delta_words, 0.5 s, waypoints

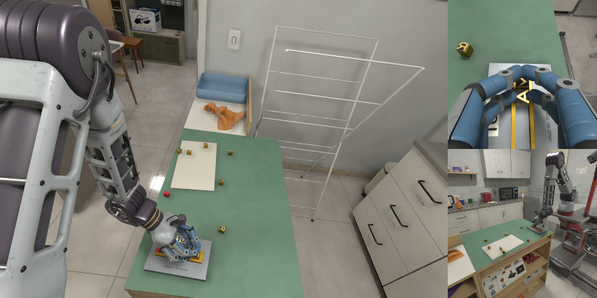R -31 666 264, 68 71 -18, -13 -12 -98, 0, tips 18 -5 146, 18 5 146, -18 15 146, -18 -15 146. Base. Camera 730, 7 68 73, 100 -10 0

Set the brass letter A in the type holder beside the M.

R right 1 down 6 away 1 tipaway 1t500512494i500481490m500481492r500519492
